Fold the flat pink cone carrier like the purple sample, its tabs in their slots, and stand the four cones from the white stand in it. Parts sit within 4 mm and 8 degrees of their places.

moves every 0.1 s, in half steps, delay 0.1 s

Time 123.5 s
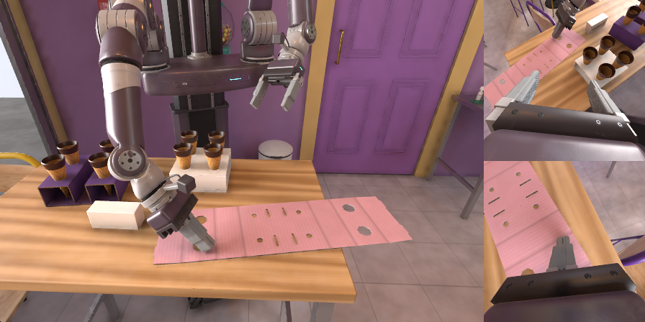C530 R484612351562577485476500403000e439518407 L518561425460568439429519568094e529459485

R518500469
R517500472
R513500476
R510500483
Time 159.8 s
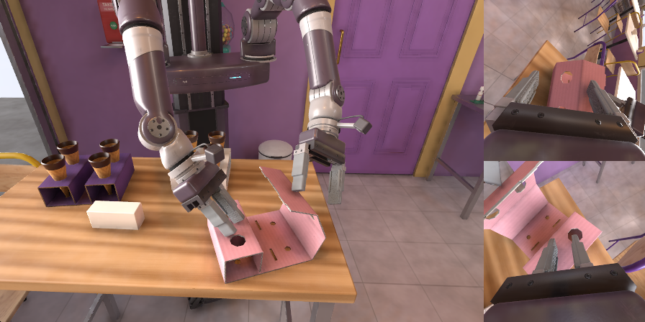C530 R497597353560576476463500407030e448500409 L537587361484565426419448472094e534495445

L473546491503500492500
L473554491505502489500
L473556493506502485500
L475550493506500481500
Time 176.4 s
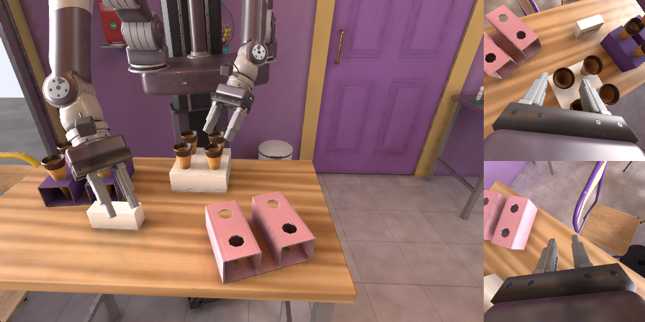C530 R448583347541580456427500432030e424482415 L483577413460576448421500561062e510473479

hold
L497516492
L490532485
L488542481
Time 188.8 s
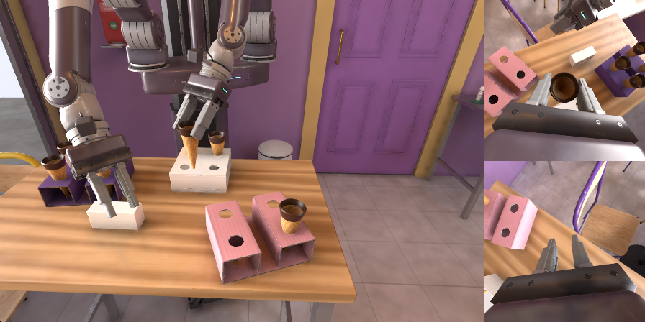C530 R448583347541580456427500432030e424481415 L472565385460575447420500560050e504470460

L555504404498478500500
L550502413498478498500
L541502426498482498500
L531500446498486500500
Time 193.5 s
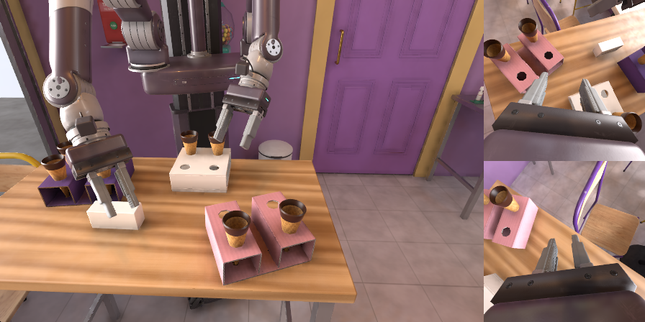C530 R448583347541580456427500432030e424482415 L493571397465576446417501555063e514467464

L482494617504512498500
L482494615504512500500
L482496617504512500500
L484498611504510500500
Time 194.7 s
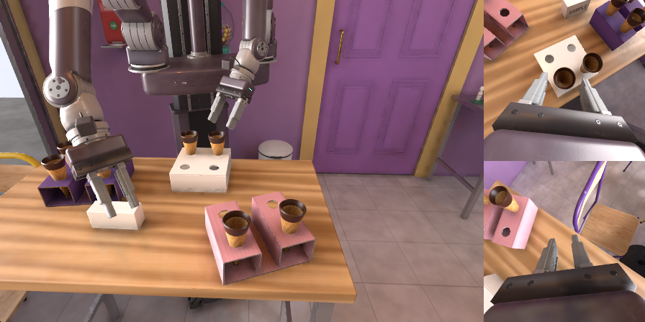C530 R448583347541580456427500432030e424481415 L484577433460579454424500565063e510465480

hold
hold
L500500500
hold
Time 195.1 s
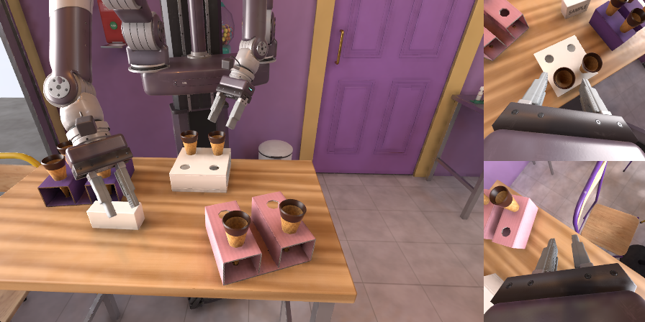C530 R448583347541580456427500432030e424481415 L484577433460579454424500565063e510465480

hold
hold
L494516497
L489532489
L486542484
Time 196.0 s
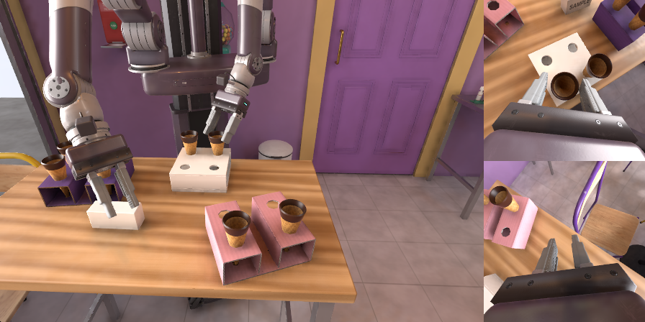C530 R448583347541580456427500432030e424481415 L480587429460579454424500566063e507475472

hold
hold
hold
L500498502500500500497
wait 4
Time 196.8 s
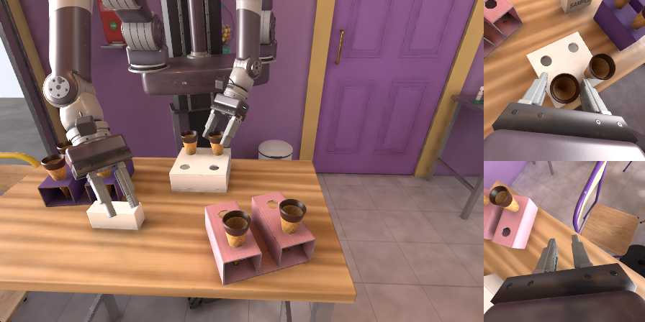C530 R448583348541580456427500432030e424481415 L480588428460579454425500566063e506475471

hold
L502500504500500500497
hold
L500498502500500500497
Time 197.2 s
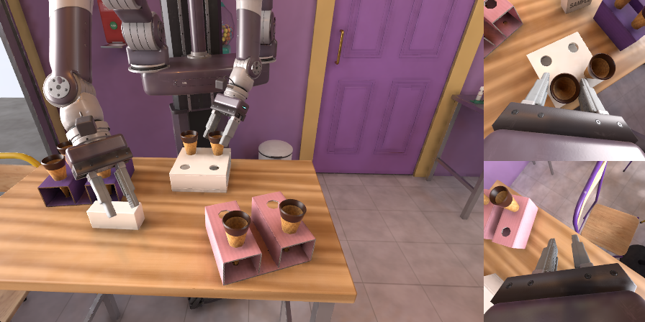C530 R448583347541580456427500432030e424481415 L480588428460579454425500566057e507475471

L500498502
L500498502500500500497
hold
L500498502498500500497
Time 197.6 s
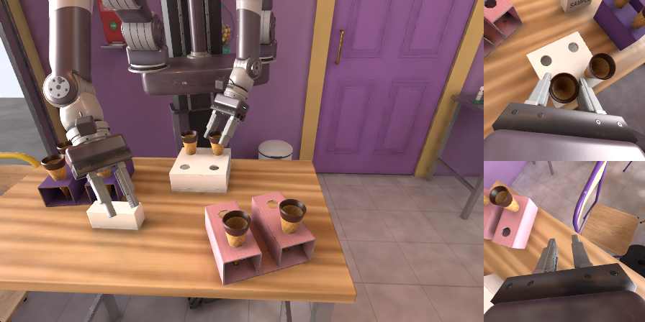C530 R448583348541580456427500432030e424481415 L480588428460579454425500566051e506475471

hold
L502484504500500500497
L502458504
L502430500500500500497
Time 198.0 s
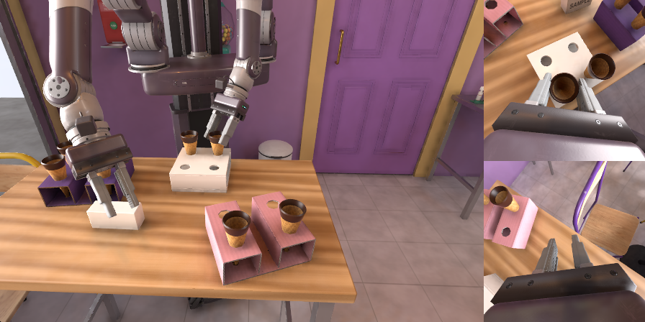C530 R448583347541580456427500432030e424481415 L480586428460579454424500566050e507472473

L503408496500498500500
L515408478500494500500
L532422450500486500500
L549450423500480500500
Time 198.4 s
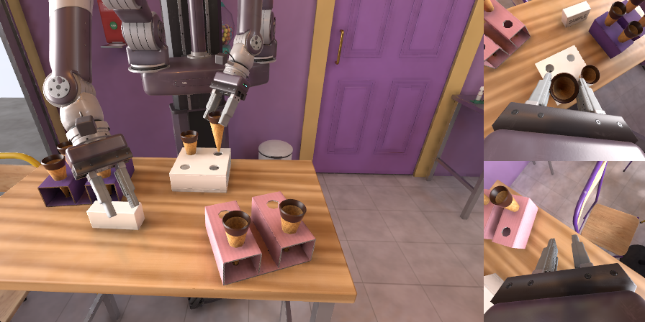C530 R448583348541580456427500432030e424481415 L483568425461579452422500563049e510459482

L559482408500474500500
L564500399500472500500
L564504399498472500500
L561504408498474498500
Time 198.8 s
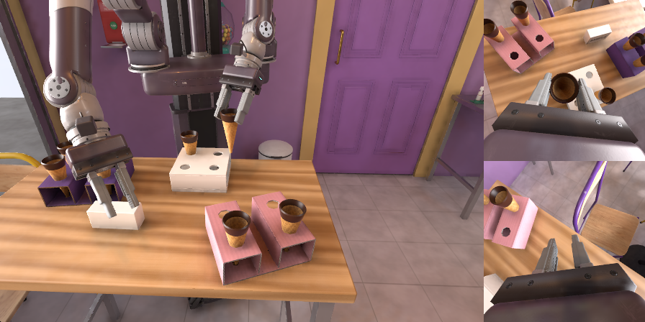C530 R448583347541580456427500432030e424481415 L494565406470579447413499548049e513461472

L556504416498476498500
L544502432498480500500
L532500452498484500500
L521498473
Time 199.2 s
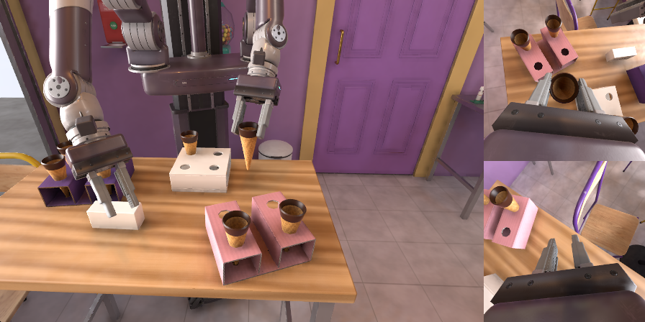C530 R448583347541580456427500432030e424481415 L505566389479579442406500534049e516465464

L509498491
hold
hold
hold
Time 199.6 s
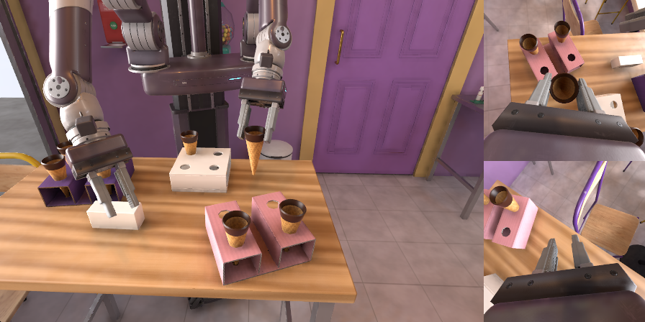C530 R448583348541580456427500432030e424481415 L506566387480579442405500532049e516466463

L512500482
L525502461
L537504441
L541508428498498500500
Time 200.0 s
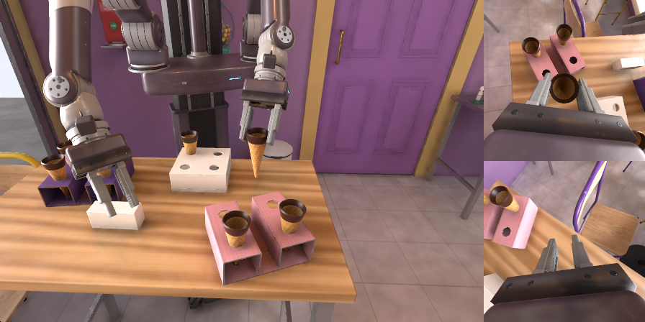C530 R448583348541580456427500432030e424481415 L510567381480579442405500532049e519468457

L540522433
L533538445
L520554469498500498500
L509566489
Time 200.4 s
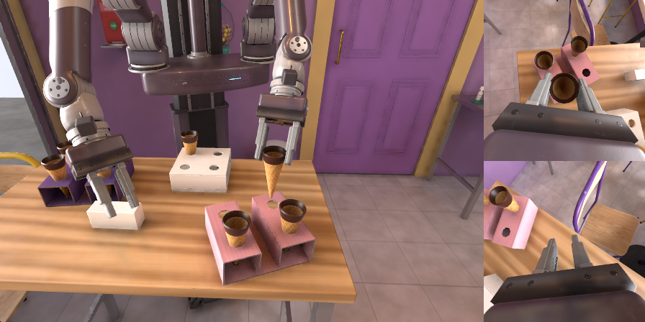C530 R448583347541580456427500432030e424481415 L517573368480578441405500532049e522478448

L502564502
L500556504
L500538504
L500528504500500500513
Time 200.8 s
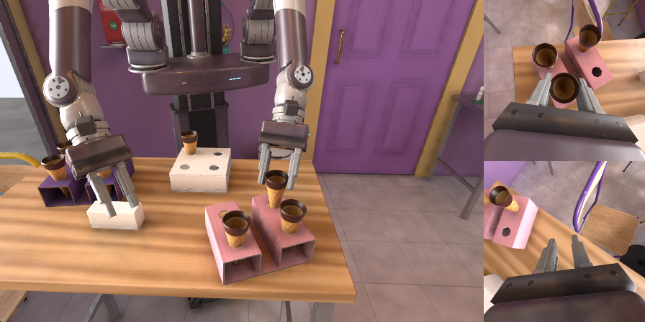C530 R448583348541580456427500432030e424481415 L517586367481578441405501532049e523488445

hold
hold
hold
L500498504
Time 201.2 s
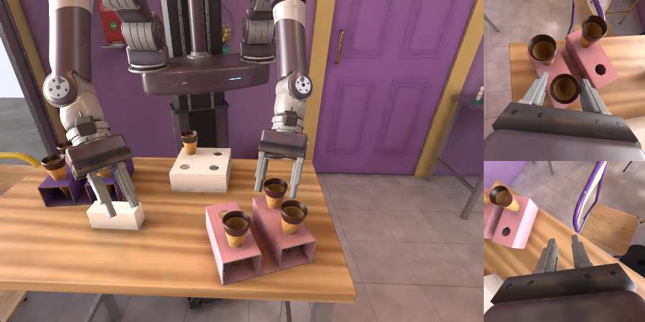C530 R448583347541580456427500432030e424481415 L517589367481578441405501532062e523489444

hold
hold
L503474512
L507450523
L507428537
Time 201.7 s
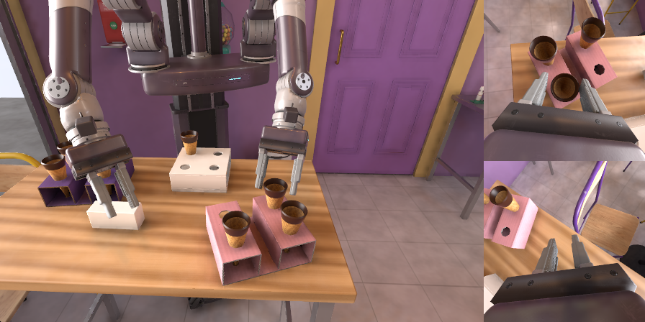C530 R448583347541580456427500432030e424481415 L518584369481578441405501532062e523484447

L498426551500504500500
L472444568500512500500
L444470584500520502500e483450540
L429486592500524502500e476462533
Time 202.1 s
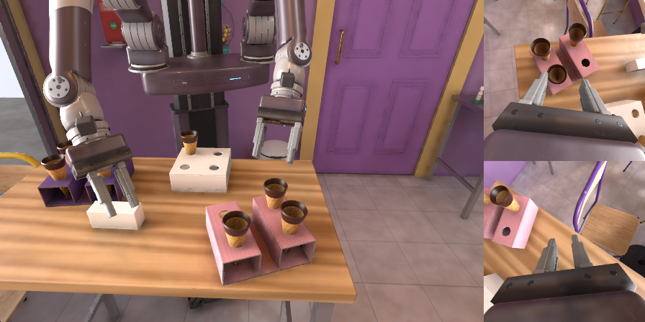C530 R448583348541580456427500432030e424481415 L513572382477578442408501539062e521471456

L425492594500524502500
L425496594500526500500
L425494594500526500500
L423494594502526502500
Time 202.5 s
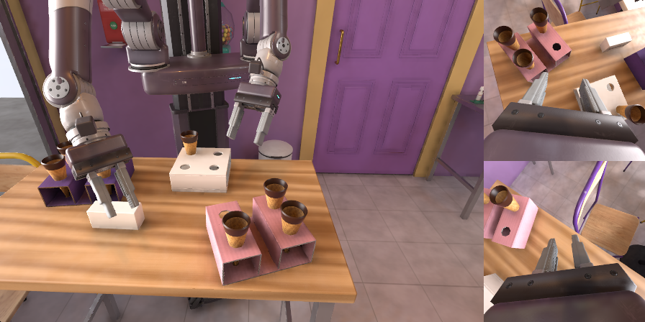C530 R448583347541580456427500432030e424481415 L497571400467578446416501554062e516465465

L423494596502526502500
L423496596500526502500
L425496594500526502500
L423494594500526502500
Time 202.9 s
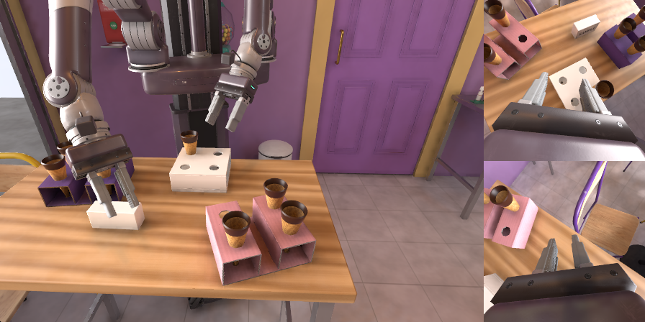C530 R448583348541580456427500432030e424481415 L481570419458577453426501568062e509462473

L427496592502526502500
L435512573502522502500
L443530547500516502500
L460536521
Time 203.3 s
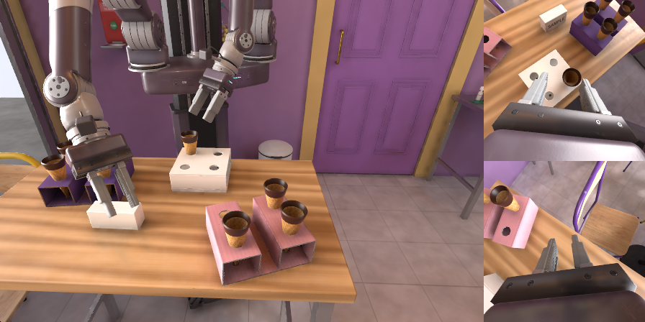C530 R448583348541580456427500432030e424481415 L467573433451577460437501578062e502462478

L478530505500504500500
L494516501
hold
hold
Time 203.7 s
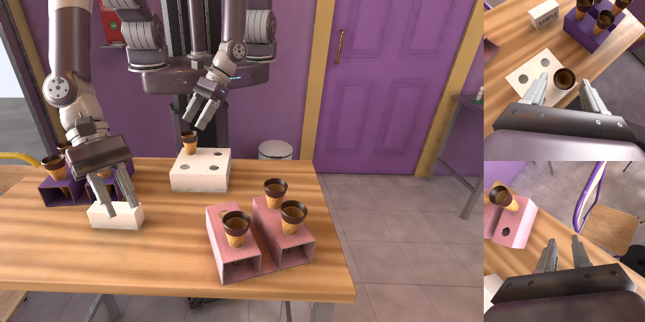C530 R448583347541580456427500432030e424481415 L465577433451578461438501579062e500466475

hold
L494516497
L485534494
L483544492
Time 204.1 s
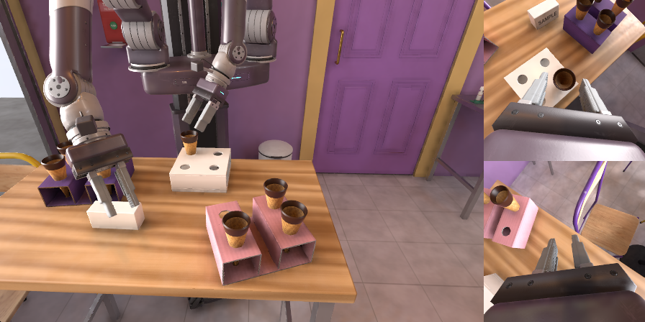C530 R448583348541580456427500432030e424481415 L463580432451578461438500579062e498469473

L485542490
L487534494
L492522497
L496510500
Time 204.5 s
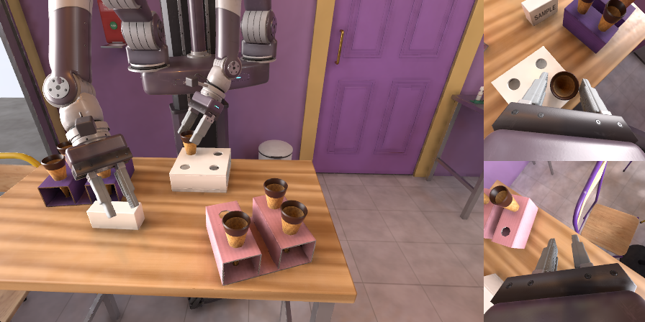C530 R448583347541580456427500432030e424481415 L460588430450578461438500579062e495476469

hold
hold
L502498502
L502498502500500500497
hold
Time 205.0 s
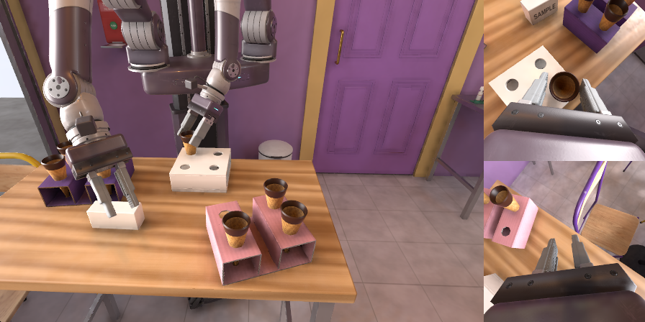C530 R448583347541580456427500432030e424481415 L460588430450578461438500579060e495476468

L500498502500500500497
hold
L500498502500500500497
hold
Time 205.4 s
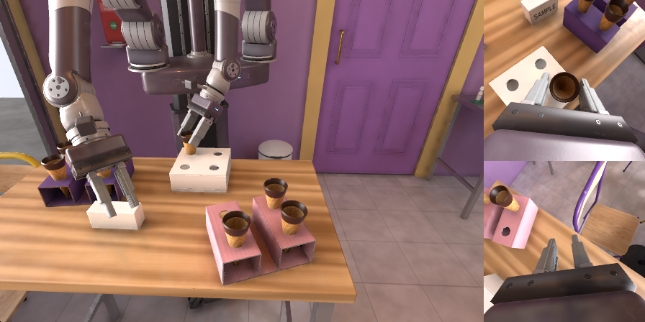C530 R448583347541580456427500432030e424481415 L460588430451578461438500579054e495476468

L502498504500500500497
hold
L500498502500500500497
L500500502
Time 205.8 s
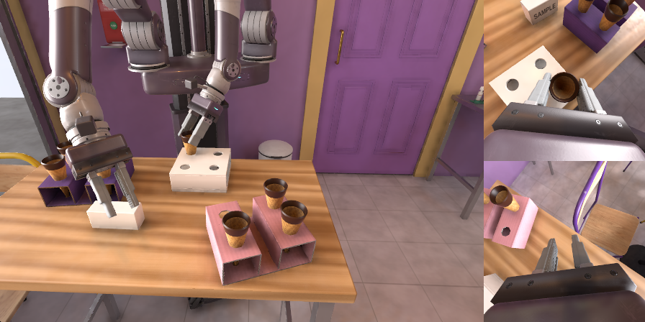C530 R448583347541580456427500432030e424481415 L460588430451578461438500579051e495476468

L500496502500500500497
L502474504
L502446502500500502497
L502422500
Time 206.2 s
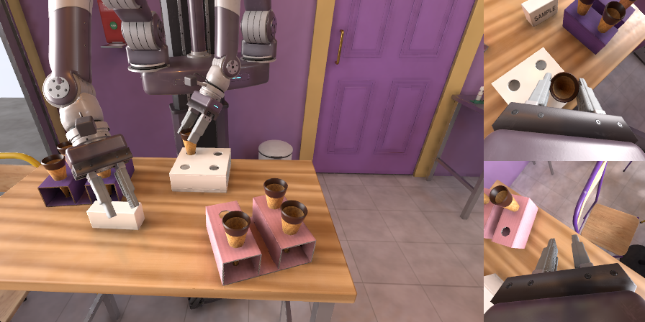C530 R448583347541580456427500432030e424481415 L460583430450578461438500579050e496472471

L505408491500498500500
L514414466500492500500
L525430438500486500497
L534462415500482500500
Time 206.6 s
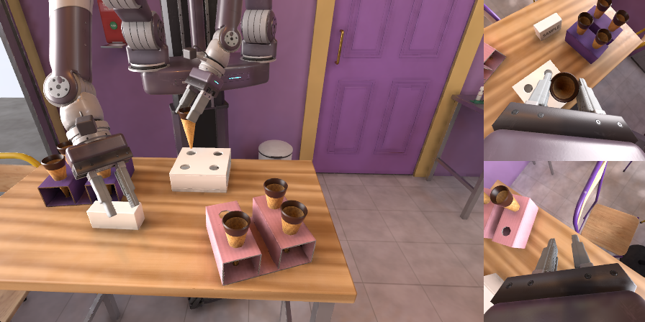C530 R448583348541580456427500432030e424481415 L462566423452578459434500575049e501460477

L538486401500478500500
L541500396500476500500
L543504396498474500500
L544504398498474500500
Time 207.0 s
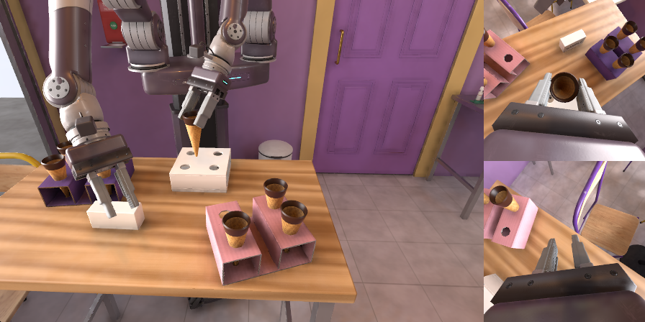C530 R448583347541580456427500432030e424481415 L471565402459578452423499564049e503463468

L542504398498476500500
L537504409498478498500
L532502421498480498500
L523500443498486500500
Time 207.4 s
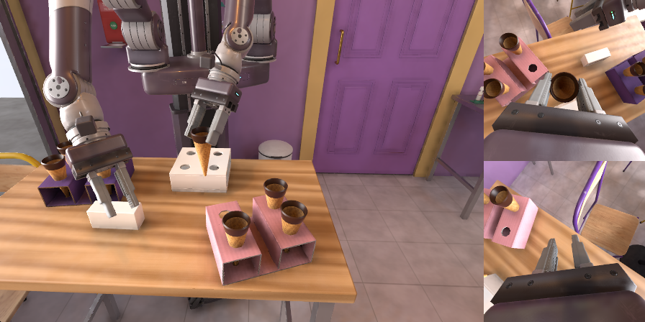C530 R448583347541580456427500432030e424481415 L478567382468578446414500551049e504468458

L516498464498490500500
L510498483
hold
hold
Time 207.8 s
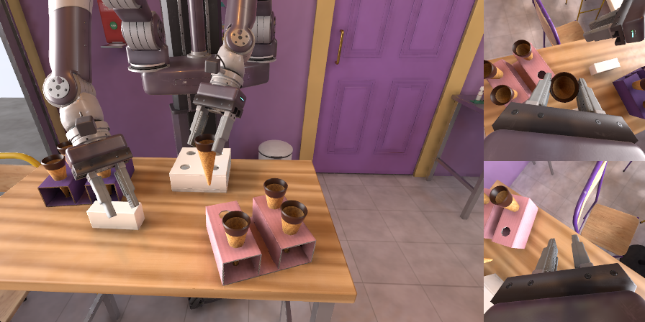C530 R448583347541580456427500432030e424481415 L481567377470578444412500547049e505470455

hold
hold
hold
L501498506
hold
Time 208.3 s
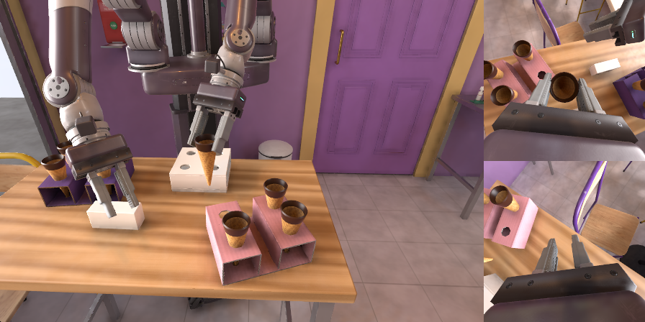C530 R448583347541580456427500432030e424481415 L481567377470577444412500547049e505470455

hold
hold
L510500485
L524502463
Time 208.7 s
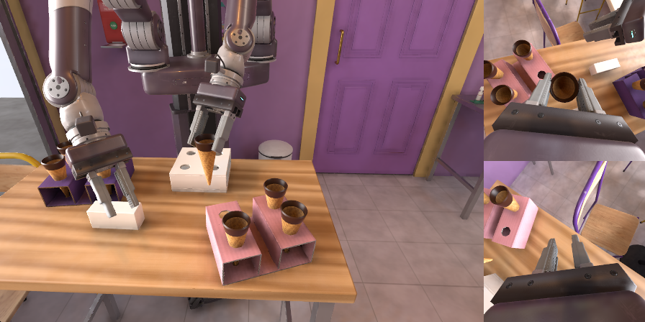C530 R448583348541580456427500432030e424481415 L481567376470577444412500547049e505470455

L535504443498500502500
L542508434
L537524441498500502500
L528542454
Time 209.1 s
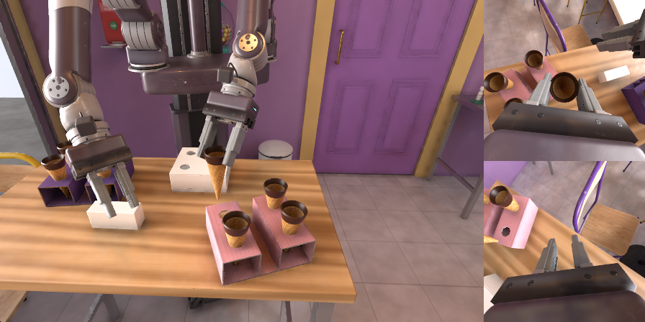C530 R448583347541580456427500432030e424481415 L488570363469577444412499547049e510478447

L517558476
L507564493
L502560502
L500550504
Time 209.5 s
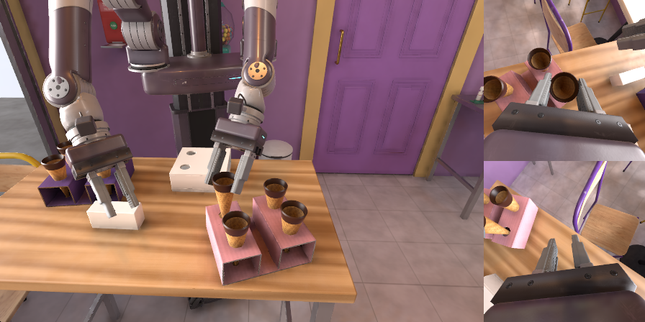C530 R448583347541580456427500432030e424481415 L490583360469577444412499547049e511489441

L500536504
L500524502498500500513
L500512504
hold
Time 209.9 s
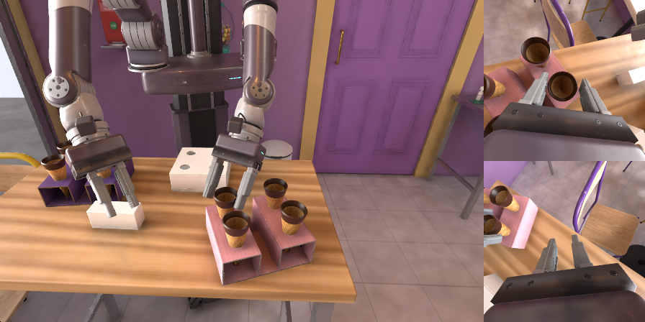C530 R448583347541580456427500432030e424481415 L490589360469576444412499547062e510494440

hold
hold
hold
L508474513
L513448525
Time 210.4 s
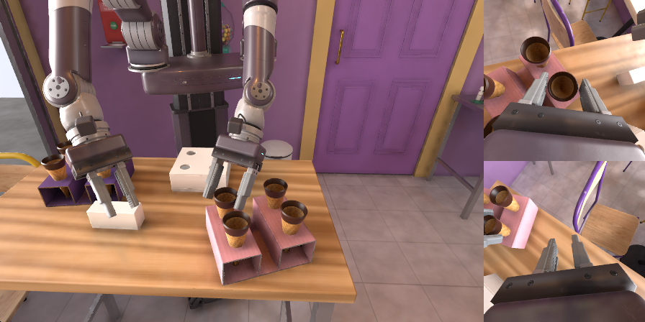C530 R448583347541580456427500432030e424481415 L491587360469576444412499547062e511492441

L521426536
L530424545
L551436556
L571454568
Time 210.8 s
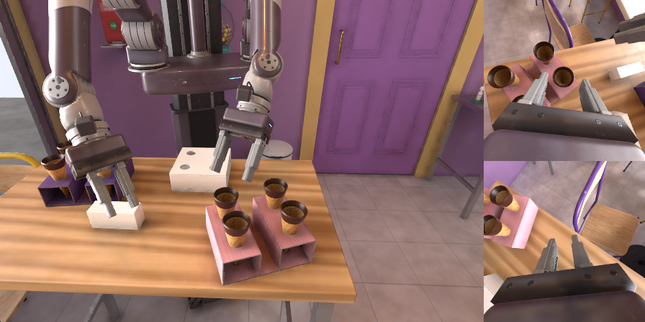C530 R448583348541580456427500432030e424481415 L497573369469576443412500547062e515477448

L584468574
L588474576502500502500
L588474576
L584474574
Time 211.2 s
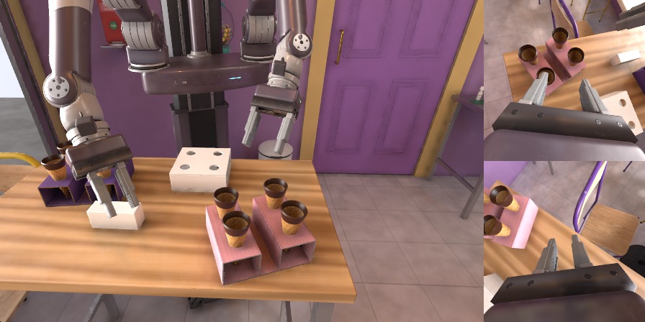C530 R448583347541580456427500432030e424481415 L515567384469576443412499547062e525468458

L577476567
L568482560
L550486544
L532490528
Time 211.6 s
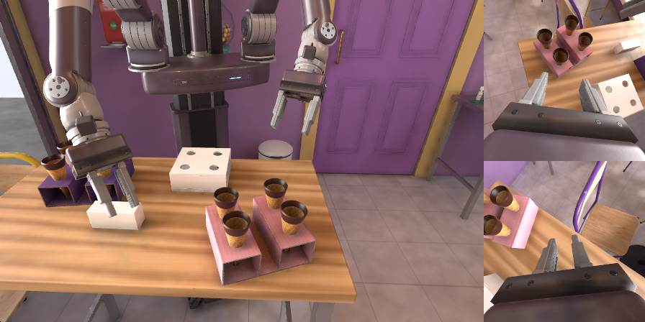C530 R448583348541580456427500432030e424481415 L529563395469576443412499547062e533463466

L516494516
hold
hold
hold
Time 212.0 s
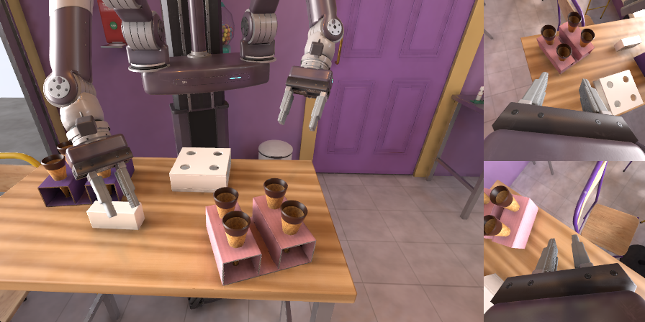C530 R448583347541580456427500432030e424481415 L531563397469577444412499547062e534462467

hold
hold
hold
hold
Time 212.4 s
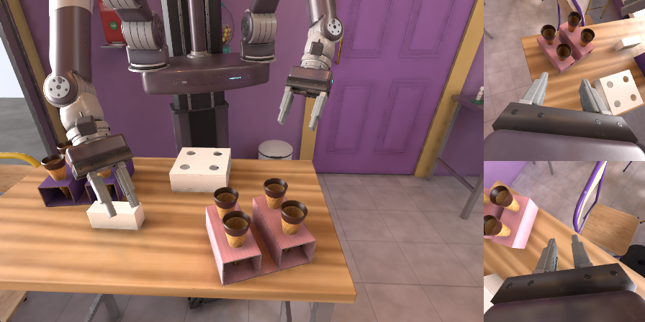C530 R448583348541580456427500432030e424481415 L531563397469577444412499547062e534462467

hold
hold
